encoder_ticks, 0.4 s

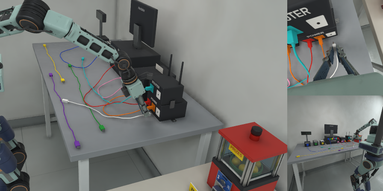R joints 57 65 44 76 -44 32 -8, 660 -324 904, 44 0 -90, 1 -100 1, 12. Torso joints 418. Base. Camera 156 -1297 1547, 40 79 -46, 91 -41 8
2701,2788,2546,2912,1546,2410,1956,12,418,0,0,2048

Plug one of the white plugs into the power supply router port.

2659,2815,2545,2835,1556,2450,1952,0,418,0,0,2048
